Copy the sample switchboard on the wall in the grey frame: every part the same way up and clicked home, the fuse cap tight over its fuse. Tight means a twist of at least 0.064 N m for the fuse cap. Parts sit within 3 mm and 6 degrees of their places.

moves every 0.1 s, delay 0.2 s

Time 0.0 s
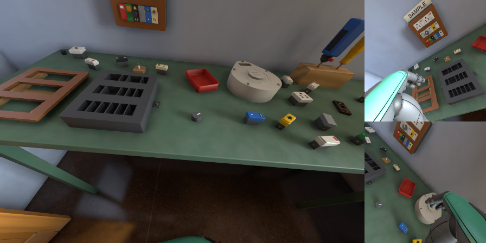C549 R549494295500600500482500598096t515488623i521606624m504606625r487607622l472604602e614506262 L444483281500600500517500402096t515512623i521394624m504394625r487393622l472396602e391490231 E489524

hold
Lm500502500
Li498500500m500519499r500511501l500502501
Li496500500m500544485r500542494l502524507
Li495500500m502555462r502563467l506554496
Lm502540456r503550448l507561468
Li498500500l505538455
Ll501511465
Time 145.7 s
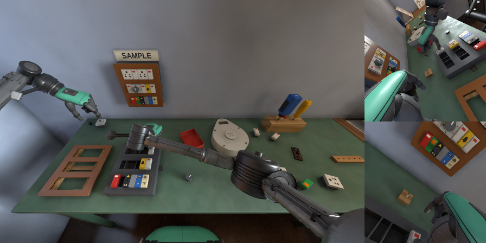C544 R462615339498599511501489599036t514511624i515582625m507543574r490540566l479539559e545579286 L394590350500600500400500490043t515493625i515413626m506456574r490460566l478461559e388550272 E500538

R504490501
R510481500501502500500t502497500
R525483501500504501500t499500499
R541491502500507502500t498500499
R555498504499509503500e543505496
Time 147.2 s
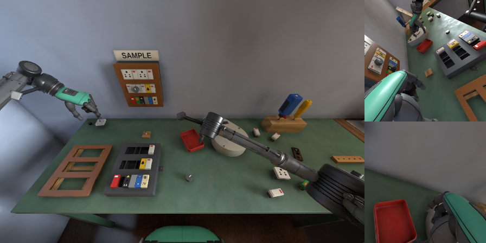C544 R529609345491599511540493591043t515507624i515587625m507543574r490540566l479539559e598577270 L394590350500600500400500490043t515493625i515413626m506456574r490460566l478461559e388550272 E500538

R564500505500511503500
R565500505500511503500
R565500505500511503500
R565500505501510503500
R565500505501510503500
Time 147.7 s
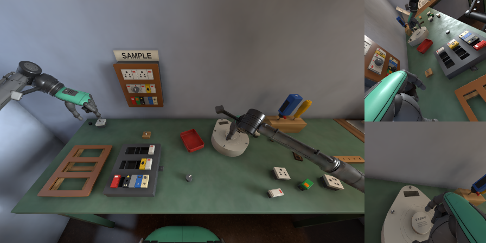C544 R563609348488598513557496582043t515507624i515587625m507543574r490540566l479539559e614567256 L394590350500600500400500490043t515493625i515413626m506456574r490460566l478461559e388550272 E500538

R565500504501511502500e517475481
R564500504501511502500e514476485
R564500504501511503500
R563501504501510503500
R557505504501509502500
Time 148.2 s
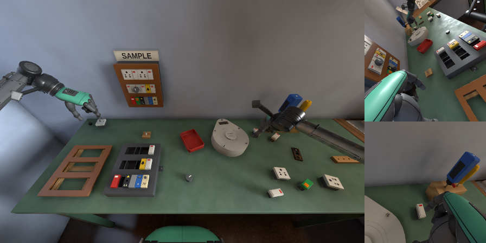C544 R597609351486597518572498570043t515507624i515587625m507543574r490540566l479539559e623555247 L394590350500600500400500490043t515493625i515413626m506456574r490460566l478461559e388550272 E500538

R548511503501508501500
R531512502501506501500
R516510501
R505506500500501500500
hold
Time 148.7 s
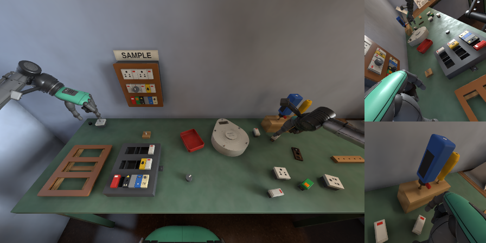C544 R621613353484596521581500559043t515507624i515587625m507543574r490540566l479539559e624553245 L394590349500600500400500490043t515493625i515413626m506456574r490460566l478461559e388550272 E500538

hold
R500500500
R500502500t500503500i500498500
R502509503t500505500i500495500
R503518505t500505500
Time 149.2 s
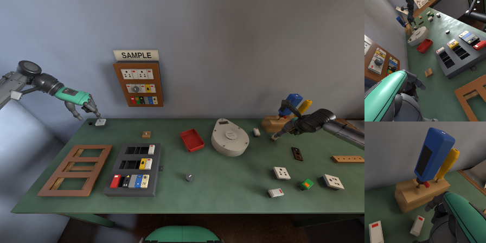C544 R622614353485597521581500559042t515507624i515586625m507543574r490540566l479539559e624553245 L394590350500600500400500490043t515493625i515413626m506456574r490460566l478461559e388550272 E500538

R503522505t500505500i500495500
R502521502i500495500
R501515500t500503500i500495500
R500508500t500503500i500495500
Rt500504500i500495500
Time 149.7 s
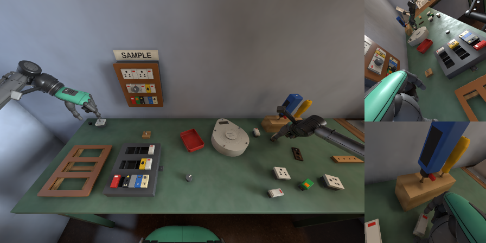C544 R623624355485597521581500559031t515514624i515577626m507543574r490540566l479539559e621559247 L394590349500600500400500490043t515493625i515413626m506456574r490460566l478461559e388550272 E500538

R500501500t500504500i500495500
R500500500t500504500i500495500
Ri501495499
Rt501512498i501488497m500500498r500500498l500500498
R500499500t502520496i503480495m500500497r500500497
R500496500t502522495i502480495m500500497r500500497l501500497
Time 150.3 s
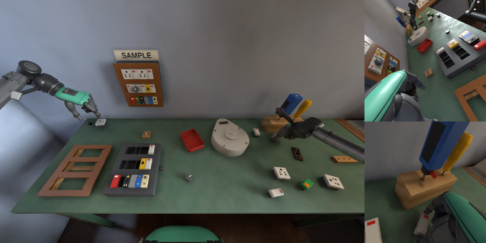C544 R623625355485597521581500559026t515517624i515573625m507543574r490540566l479539559e621559247 L394590350500600500400500490043t515493625i515413626m506456574r490460566l478461559e388550272 E500538

R500491500t502523495i503479494m500500497r500500497
R499480500m500500497r500500497l501501498
R496470499m500500497r500500497l500500498
R485463496500498500500m500500497r500500497l500500498
R472463493500495500500
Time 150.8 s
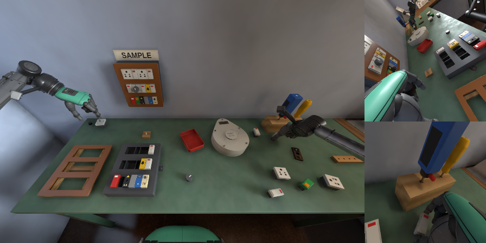C544 R623619355485597521581500559024t515518624i516572625m507543569r490540561l479540556e623556246 L394590349500600500400500490043t515493625i515413626m506456574r490460566l478461559e388550272 E500538

R457471490500493500500t502522495m500500497r500501497l500501498
R445483487499491500500
R439493485499490500500e500499501
R437498485500490501500m500501498r499501499l500501498
R437500485500490501500
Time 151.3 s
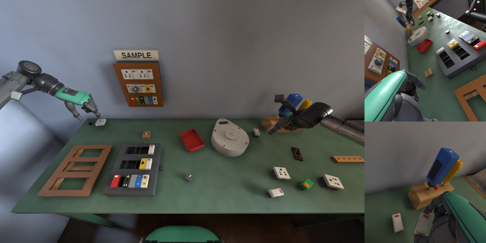C544 R603605350483597519574499567024t515518624i516572625m507543565r490541557l479540553e624551244 L394590350500600500400500490043t515493625i515413626m506456574r490460566l478461559e388550272 E500538

R436500485500489501500
R437499485500489501500m500501499r500502499
R437500485500490501500
R437500485499490500500e484524519
R437500486499490500500e481525522
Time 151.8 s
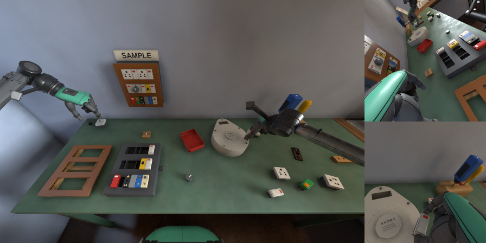C544 R570605342480597516560499580025t515518624i516572625m507545563r490542556l478541551e620561249 L394590350500600500400500490043t515493625i515413626m506456574r490460566l478461559e388550272 E500538

R438499486500490500500e477525523
R438500485500490501500
R438499485500490501500
R437500485500490501500
R437499485500489500500e463520526
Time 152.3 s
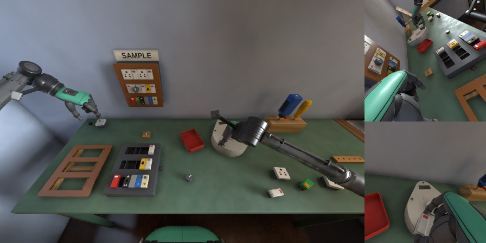C544 R537605333477597512545500589025t515518624i516572625m507545563r490543556l478541551e607574261 L394590350500600500400500490043t515493625i515413626m506456574r490460566l478461559e388550272 E500538

R438499485500489500500e461516526
R438500485500490501500e458515523
R438500485500490501500e455513521
R438499485500490501500e453509520
R438499485500490500500e452507518
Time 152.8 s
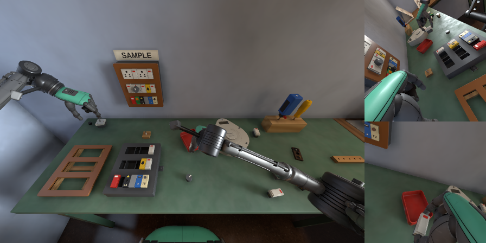C544 R503605325475597507528500596025t515518624i516572625m507545563r490543556l478541551e585583274 L394590349500600500400500490043t515493625i515413626m506456574r490460566l478461559e388550272 E500538

R438500485500490500500e451504515
R438500485500490501500e451501512
R439499486500490501500e452499509
R442500486500490501500t503522495i501479495e454498506
R452505488500492501500e463498502
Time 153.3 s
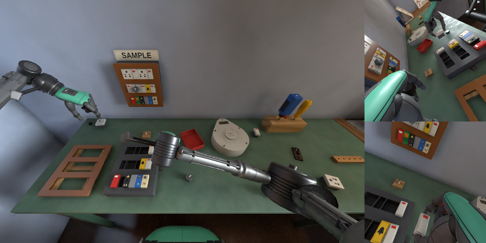C544 R471605317475597502510500600025t515518624i516572625m507545563r490543556l478541551e559585281 L394590350500600500400500490043t515493625i515413626m506456574r490460566l478461559e388550272 E500538

R465510492501494501500
R481511496
R493510498500499501500
R499506500
hold
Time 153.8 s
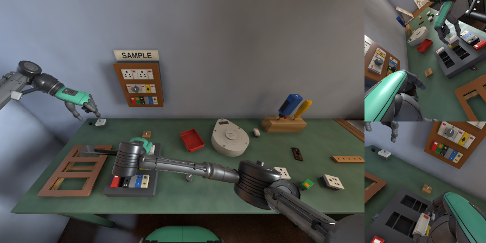C544 R452609312474597500499500600025t517518624i514572625m507545563r490543556l478541551e547585281 L394590350500600500400500490043t515493625i515413626m506456574r490460566l478461559e388550272 E500538

hold
Rt500522495
hold
R501501501501498498500
R501503502501496497500
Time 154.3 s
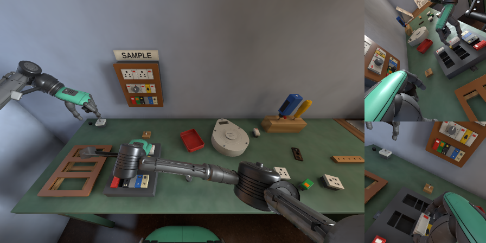C544 R451610312474597500499500600025t516518624i514572625m507545563r490543556l478541551e548585281 L394590350500600500400500490043t515493625i515413626m506456574r490460566l478461559e388550272 E500538

R500505501
R500507500500498499500
R500508500
R501507500
R501506500
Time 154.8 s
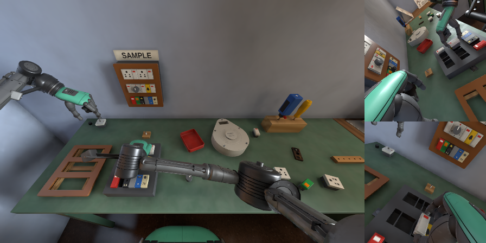C544 R452613313477597500495499600025t516519624i514573625m507545563r490543556l478541551e548585281 L394590350500600500400500490043t515493625i515413626m506456574r490460566l478461559e388550272 E500538

R500505500
R500505500t500521495i504478494
R500504500
R500503499
hold
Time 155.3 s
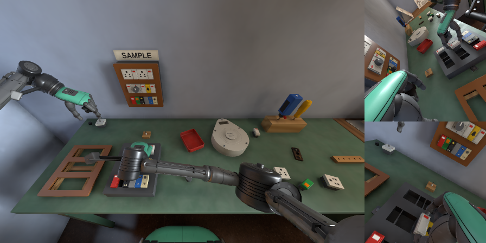C544 R452616313477597500495499600025t515519624i515573625m507545563r490543556l478541551e549586280 L394590350500600500400500490043t515493625i515413626m506456574r490460566l478461559e388550272 E500538

hold
R500502499500501500500
R500503499500503500500
R500504499
R500504499
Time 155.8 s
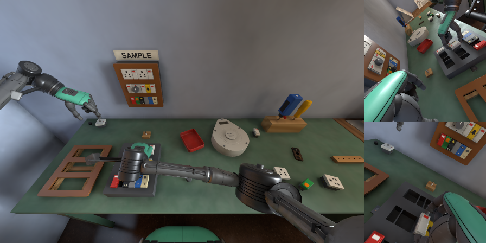C544 R452617313477597500497499600025t515519624i515573625m507545563r490543556l478541551e548586279 L394590350500600500400500490043t515493625i515413626m506456574r490460566l478461559e388550272 E500538

R500504499
hold
hold
hold
R501502499500498500500
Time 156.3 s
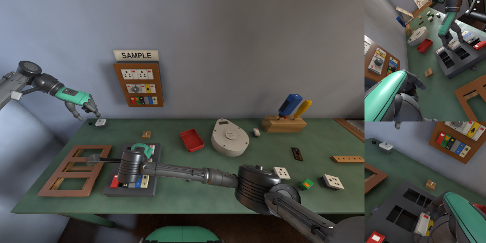C544 R451618313477597501498499600025t515519624i515573625m507545563r490543556l478541551e548587279 L394590350500600500400500490043t515493625i515413626m506456574r490460566l478461559e388550272 E500538

R501501500500496500500
hold
hold
R501501499500501499500
R501501499500503499500
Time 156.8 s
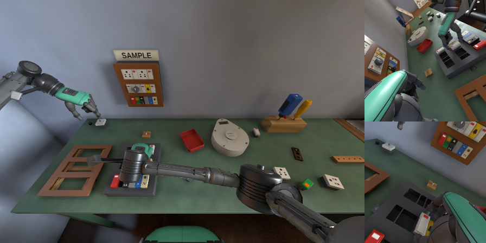C544 R452618313477597500494499600025t516519624i515573625m507545563r490543556l478541551e549586279 L394590350500600500400500490043t515493625i515413626m506456574r490460566l478461559e388550272 E500538

R500501499500505500500
R500501499499505500500
hold
R499501499
R499501499500498500500e502497503
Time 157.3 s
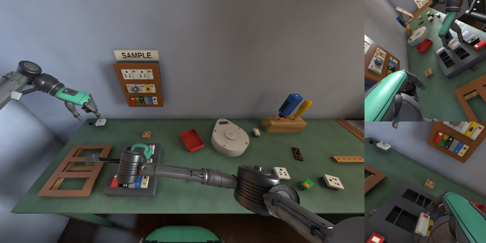C544 R452618313477597501501499600025t514519624i516573625m507545563r490543556l478541551e547587279 L394590350500600500400500490043t515493625i515413626m506456574r490460566l478461559e388550272 E500538

R500501499500497500500
R501501500500497500500
hold
hold
R501503499t500516497i502483496
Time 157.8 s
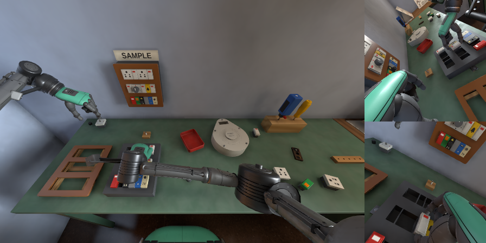C544 R451618313477597501498499600025t515519624i515573625m507545563r490543556l478541551e548586280 L394590350500600500400500490043t515493625i515413626m506456574r490460566l478461559e388550272 E500538

R501504499t500505499i501494499
R500504499t500499500i500501500
Rt500498500
R500496500t500498500i500501500
R500488502501500498500t500497500i500501500
R499482507503501495500t500495500i500505500m500499502r500499501l500499501
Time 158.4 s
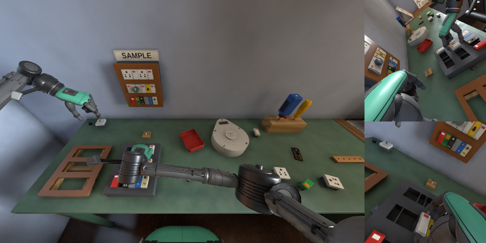C544 R452619313477597500498499600028t515517624i515576625m507545563r490543556l478541551e548586279 L394590350500600500400500490043t515493625i515413626m506456574r490460566l478461559e388550272 E500538

R498481512505501490500t500495500i500506500m500499506r500500503l501498503e484480516
R497487517508501486500t500497500m500498507r500499504l501498505e481469523
R497494520509501485500m500499507r500497504e479465522
R498500515506501489500m500500505r500498505e485477512
R500503506503500495500m500501504r500500504l500501503e493491504
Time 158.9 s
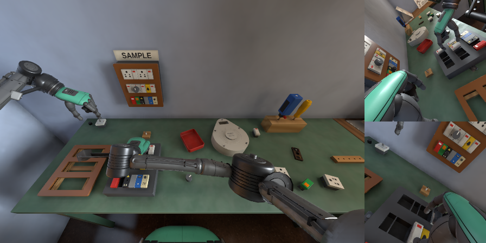C544 R451612319493599510498490599035t515512624i515581625m507543569r490542560l479539555e540575287 L394590350500600500400500490043t515493625i515413626m506456574r490460566l478461559e388550272 E500538

R501507501r500501504
R501509500r500500502l500500503
R500510500
R500512500t500500501r500499501
R501512500500500499500
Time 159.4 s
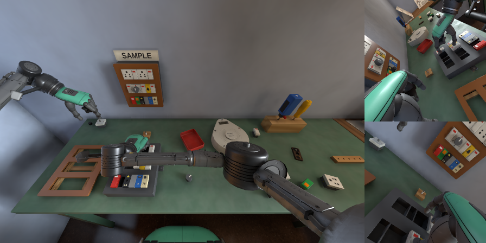C544 R451614322499599514497486599035t515512624i515582625m507544574r490541565l478539559e538573288 L394590350500600500400500490043t515493625i515413626m506456574r490460566l478461559e388550272 E500538

R501510501
R501510501t501499501
hold
Rt502498501
hold
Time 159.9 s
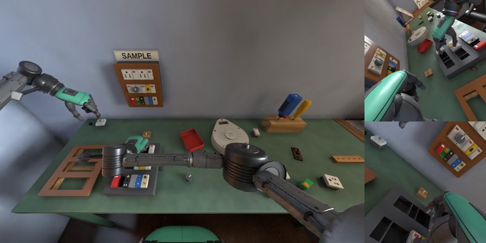C544 R451615322499599512497488599035t514513624i515582625m507544574r490540566l478539559e538574288 L394590350500600500400500490043t515493625i515413626m506456574r490460566l478461559e388550272 E500538

R501509501t502495501i500503500
R501506501t503492500i500505500
R502501501t503491500
R505487501502499500500t503490500e506492507
R511470501501497500500t501490500e513484513
R527455505500493500500t499499500e532481516
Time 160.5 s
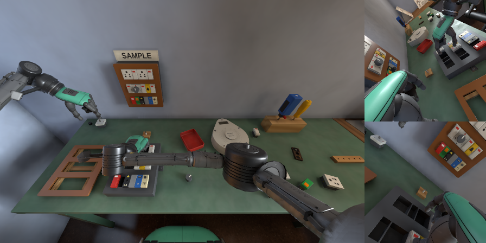C544 R452613322500599513497487599044t517506625i515586625m507544574r490540566l478539559e539572289 L394590349500600500400500490043t515493625i515413626m506456574r490460566l478461559e388550272 E500538

R544452508499489500500t498503500e551483514
R558459511498485500500t499504500e568485508
R565469512498482499500t499503500e578486499
R568482512498481499500e582488488
R568493511498481499500e581489476
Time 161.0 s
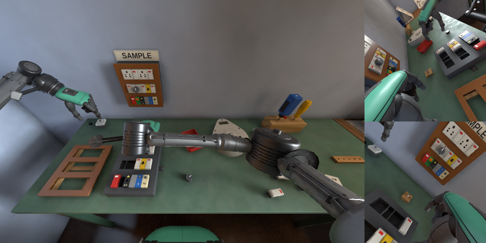C544 R471594326497599512479488597044t515506625i515586625m507544574r490540566l478539559e567564294 L394590350500600500400500490043t515493625i515413626m506456574r490460566l478461559e388550272 E500538

R568498511497481499500
R568499512497481499500
R568500512497481499500
R568500512498481499500
R568501512498481499500
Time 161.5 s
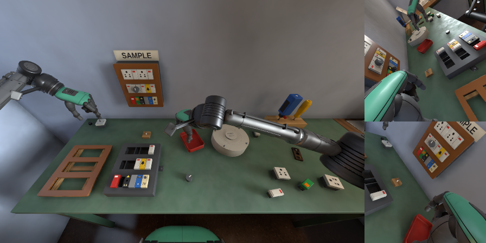C544 R506590332496600508447491585043t515507625i515587625m507544574r490540566l478539559e604557277 L394590350500600500400500490043t515493625i515413626m506456574r490460566l478461559e388550272 E500538

R568501512497481499500
R568500512497482499500
R567500512498482499500
R567500512498481499500
R567500512498480499500
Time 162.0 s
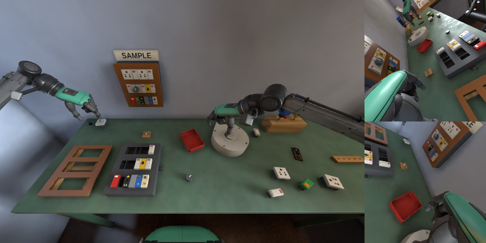C544 R542590339496600504422495563043t515507625i515587625m507544574r490540566l478539559e620548259 L394590350500600500400500490043t515493625i515413626m506456574r490460566l478461559e388550272 E500538

R567500512498481498500e501496500
R566500512499481498500e497498508
R566499512499481498500e493501515
R565499512499481498500e489502522
R560500511499483498500e486501527
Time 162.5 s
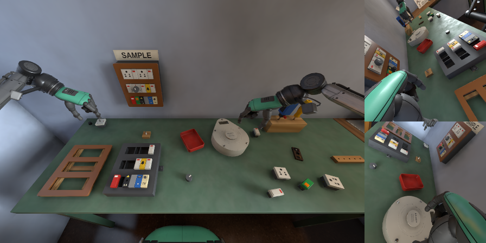C544 R577590345498600501406497534043t515507625i515587625m507544574r490540566l478539559e620546259 L394590350500600500400500490043t515493625i515413626m506456574r490460566l478461559e388550272 E500538

R551500510499485498500e484499529
R533500506499490498500
R517500503499494498500
R506499501
R501499500
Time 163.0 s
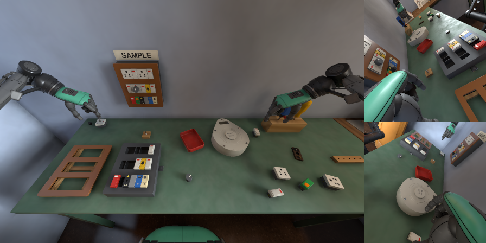C544 R603590350499600501400499510043t515507625i515586625m507544574r490540566l478539559e614546270 L394590349500600500400500490043t515493625i515413626m506456574r490460566l478461559e388550271 E500538

hold
hold
hold
Le503505501
Le506510503
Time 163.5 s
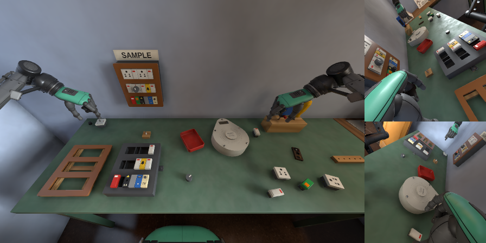C544 R603589350500600500400500508043t515507625i515586625m507544574r490540566l478539559e614546271 L394590349500600500400500490043t515493625i515413626m506456574r490460566l478461559e388550272 E500538

Le507512503
Le508513504
Le508513504
Le509512505
Le510511506
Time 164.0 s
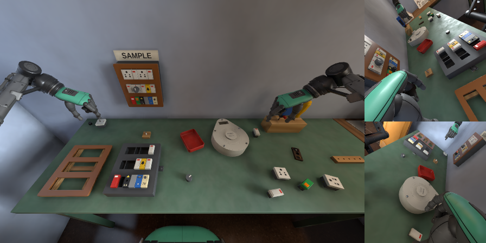C544 R603590350500600500400500508043t515507625i515587625m507544574r490540566l478539559e613546271 L394590350500600500400500490043t515493625i515413626m506456574r490460566l478461559e391556273 E500538

hold
hold
hold
B500502500
B503511500
B507525500
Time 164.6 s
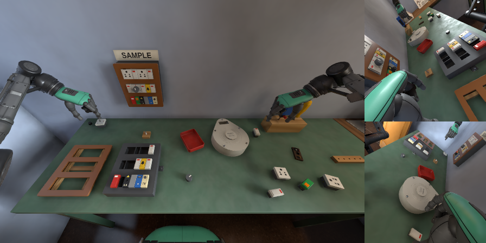C544 R603590350500600500400500508043t515507625i515587625m507544574r490540566l478539559e613546271 L394590350500600500400500490043t515493625i515413626m506456574r490460566l478461559e394559275 E500538

B511539500
B513549500
B515554500
B515554499
L502499499 B513548499
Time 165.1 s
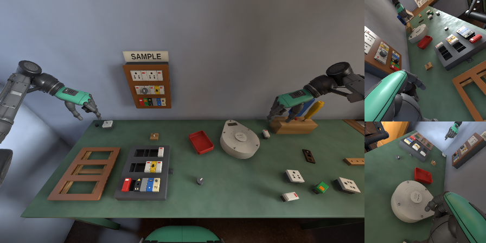C544 R603590350500600500400500508043t515507625i515587625m507544574r490540566l478539559e611546271 L394590350500600500400500490043t515493625i515413626m506456574r490460566l478461559e391558275 E500538

B510538500
B506523500
hold
hold
hold
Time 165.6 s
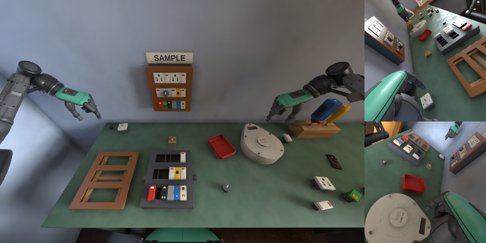C544 R604589350501600500400501508043t515507625i515587625m507544574r490540566l478539559e615546270 L394591349501600500400501490043t515493625i515413626m506456574r490460566l478461559e396559274 E500538

hold
hold
hold
hold
hold
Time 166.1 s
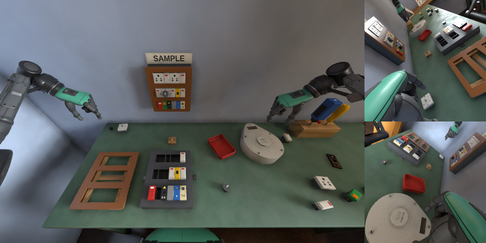C544 R604589350500600500400500508043t515507625i515587625m507544574r490540566l478539559e614546271 L394590349500600500400500490043t515493625i515413626m506456574r490460566l478461559e394559275 E500538

hold
hold
L501503502501500500500
L504506506503499500500
L513515514507498500500
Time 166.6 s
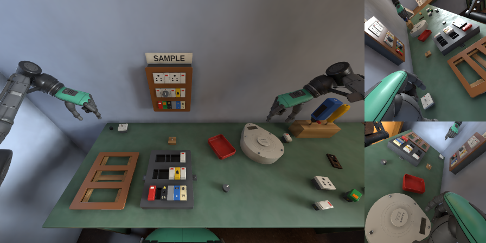C544 R603590350500600500400500508043t515507625i515587625m507544574r490540566l478539559e613546271 L394590350500600500400500490043t515493625i515413626m506456574r490460566l478461559e394559275 E500538

L521525522511497501500
L528536529513497501500
L531540533514497501500
L527538529511497501500
L520531521508498501500
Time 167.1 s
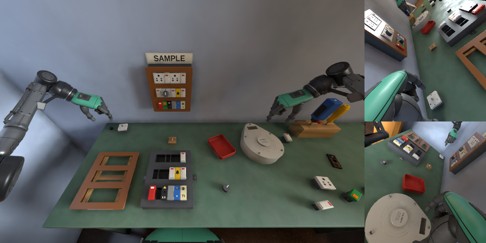C544 R603590350500600500400500508043t515507625i515587625m507544574r490540566l478539559e613546271 L403603361498599516401500487043t515493625i515413626m506456574r490460566l478461559e399567275 E500538

L511521511
L504511504502499500500
hold
L500501499501500500500
hold
